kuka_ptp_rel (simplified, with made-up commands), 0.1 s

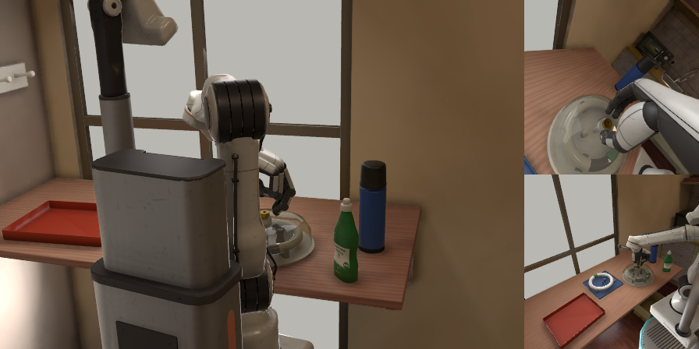R joints -40 -15 122 -68 101 79, 408 117 878, 0 0 -100, 47 -89 0, 40, tips 22 36 176, 33 97 178, 9 97 178, -14 57 93, -30 55 84. Torso joints 278. Base. Camera -859 -525 1433, 85 43 -31, 44 -90 -3

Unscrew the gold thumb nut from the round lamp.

PTP_REL {A1 0.36, A2 1.67, A3 -1.86, A4 -0.61, A5 3.30, A6 1.41}
GRIP(40.6)
